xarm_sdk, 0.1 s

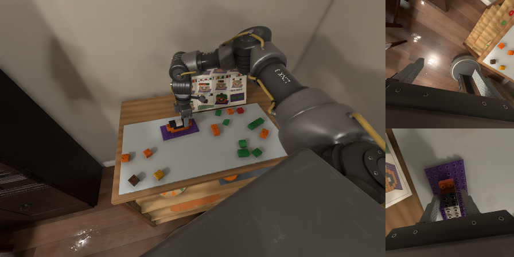R 583 -260 68, 0 0 -100, -98 20 0, 48. L 495 405 375, 0 0 -100, 0 -100 0, 110. Base. Head -30 50. Camera 117 -38 618, 56 -32 -77, -50 -87 0
right.set_servo_cartesian([582.8, -260.5, 67.9, 179.8, 0.0, -101.5])
right.set_gripper_position(369)
left.set_servo_cartesian([495.0, 405.0, 375.3, 180.0, 0.0, 0.1])
left.set_gripper_position(850)
base.move(0.0, 0.0, 0.0)
head.move(-30.0, 50.0)

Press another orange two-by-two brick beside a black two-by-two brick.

right.set_servo_cartesian([582.9, -260.4, 80.8, 179.8, 0.0, -101.5])
left.set_servo_cartesian([494.8, 405.0, 375.3, 180.0, 0.0, 0.1])
